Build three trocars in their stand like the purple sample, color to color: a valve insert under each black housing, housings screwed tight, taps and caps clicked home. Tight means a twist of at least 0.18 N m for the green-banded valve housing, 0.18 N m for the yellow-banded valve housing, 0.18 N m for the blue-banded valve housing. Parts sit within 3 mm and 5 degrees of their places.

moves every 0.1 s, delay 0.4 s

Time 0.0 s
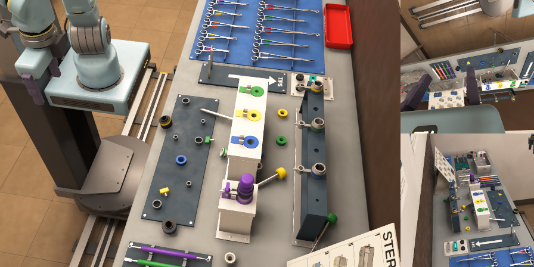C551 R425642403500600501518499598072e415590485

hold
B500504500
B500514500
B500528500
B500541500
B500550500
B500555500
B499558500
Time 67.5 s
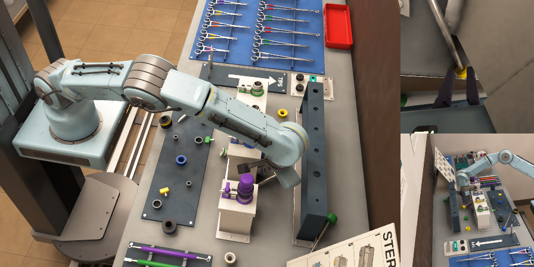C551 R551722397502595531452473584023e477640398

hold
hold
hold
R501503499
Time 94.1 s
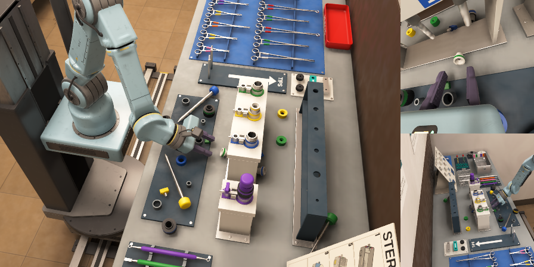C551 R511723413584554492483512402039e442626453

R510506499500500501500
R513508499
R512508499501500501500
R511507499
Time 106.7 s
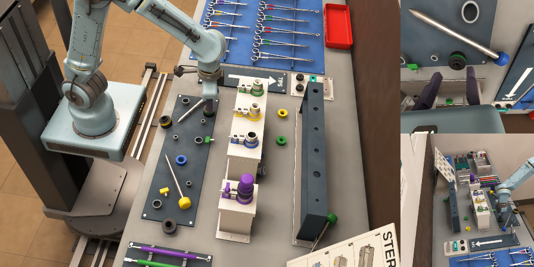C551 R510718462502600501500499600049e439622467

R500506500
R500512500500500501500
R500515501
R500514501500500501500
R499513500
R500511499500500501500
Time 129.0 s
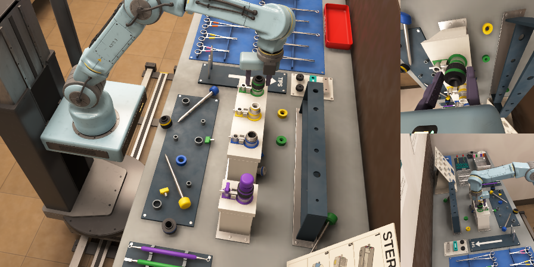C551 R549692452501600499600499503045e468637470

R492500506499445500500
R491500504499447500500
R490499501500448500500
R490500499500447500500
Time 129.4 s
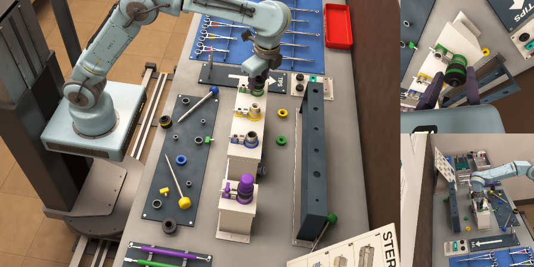C551 R547692456501600501564499577045e466635467

R491500498500447500500
R491500496499448500500e492498487
R493500494499450500500
R493500493500450500500
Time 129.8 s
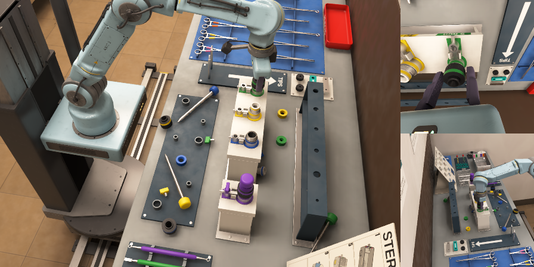C551 R543692457501600501489499599045e461633464

R495500493500450500500
R497500491499451500500
R498500490499450501500
R500500491500452501500
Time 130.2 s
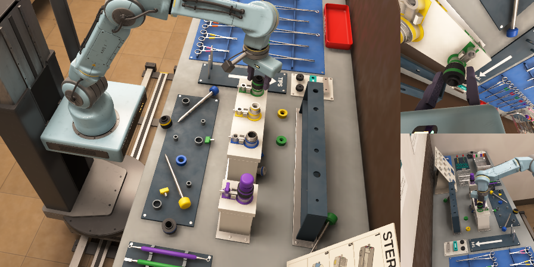C551 R540692455500600502421499561045e458632459

R502500491500451500500
R504500492500454500500
R505500495500462500500
R505501498500473500460
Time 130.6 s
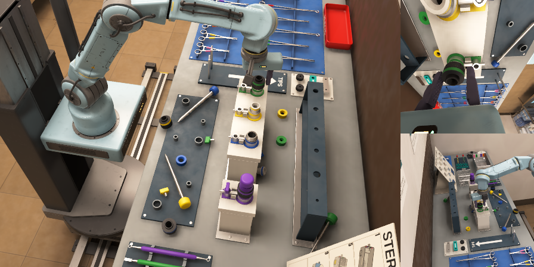C551 R538692451499600501400499491045e457632455

R503500500500486500460
R501500500500496500460
R500500500500500500490
R500500500500500500490
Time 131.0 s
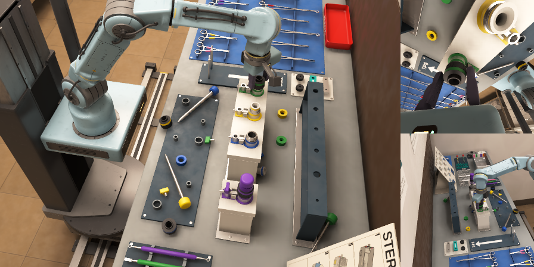C551 R540692448499600501424500435045e458634450

R500500500500500500490
hold
hold
hold
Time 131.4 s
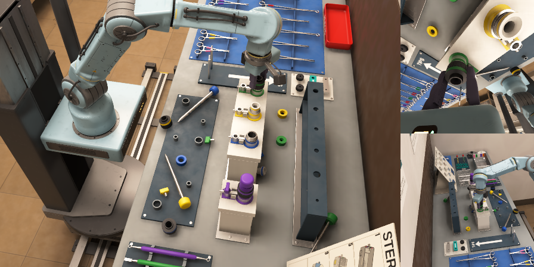C551 R540692448499600501430500429035e459635449

hold
R499501502500512500500
R498501503500525500500
R498501505500537500500
R497501507500545499500
R498501507500549499500
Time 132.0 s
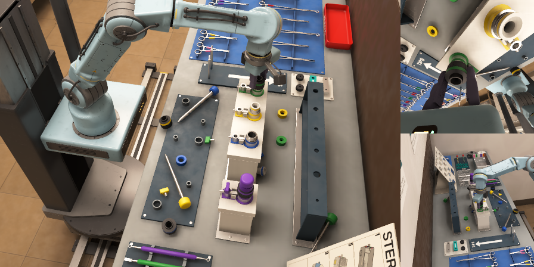C551 R540692449499600501428500430035e459635449

R500501507500550499500
R501502507500550500500
R502502507500550500500
R503502506500550499500
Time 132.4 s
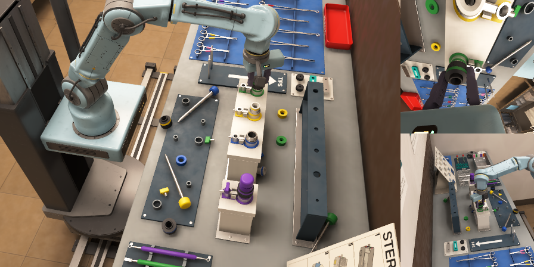C551 R539692451500600501401500483035e458633453

R504502506500550499500
R505502505501551500500
R506502503501552500500
R506502502500549500500
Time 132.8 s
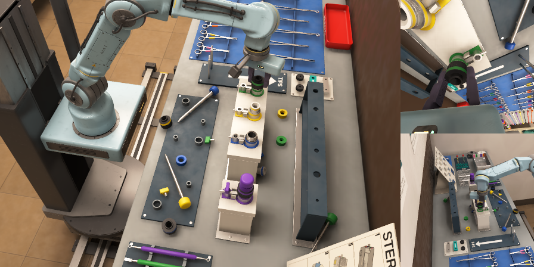C551 R540692454501600501417500556035e458632458

R504502501500537500500e505502503
R502502501500524500500
R501502500501519500500
R501502500501518500500
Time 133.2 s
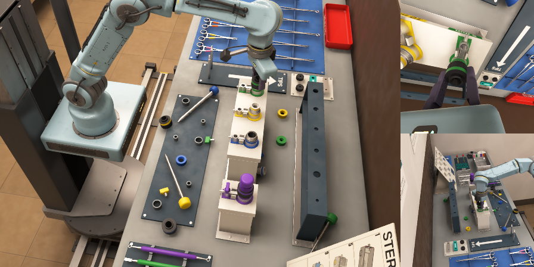C551 R543692456502600500479500598035e460632463

R501502500501518500500
R501502500500518500500
R501502500500518500500
R501502500501518500500
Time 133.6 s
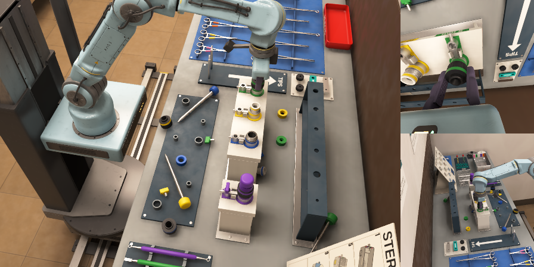C551 R545692456502600499516501599035e462633464

R501502500501518501500
R501502500501518501500
R501502500500518500500
R501502500501519500500
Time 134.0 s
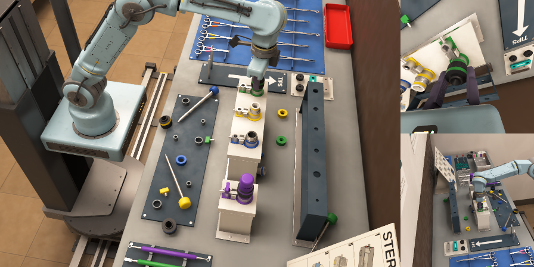C551 R546692456502600499542500591035e463633466

R502502498501529500500
R503502496501544500500
R503502494501552500500
R502502493501555500500
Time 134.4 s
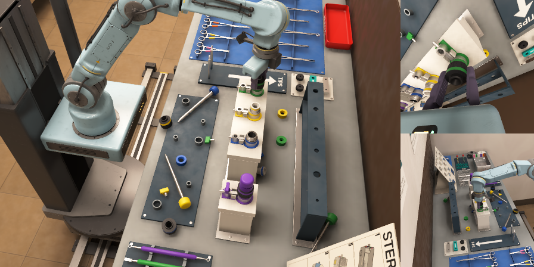C551 R547692455501600498565500576035e464634467

R500502493501556499500
R498501493500556499500
R497501494500556499500
R496501494500554499500
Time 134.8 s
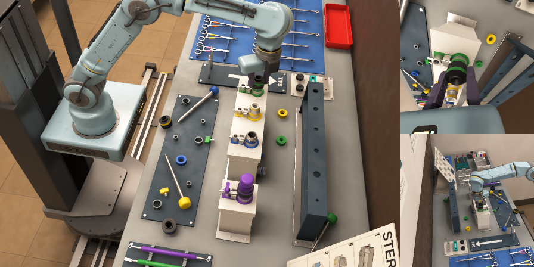C551 R548693452500600498598500520035e467636469

R496501496500544499500
R497501498500529500500
R498501499500521500500
R498501499501518500500
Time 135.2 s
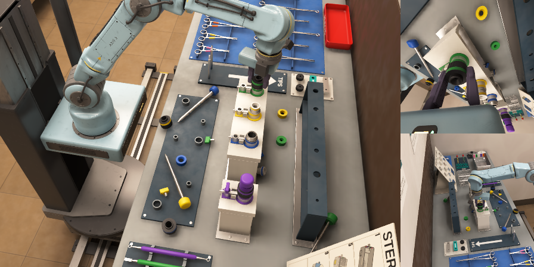C551 R547693449499600498580500440035e469636472

R498501499500518499500
R498501499500519499500
R496501499500529500500
R494501499500543500500
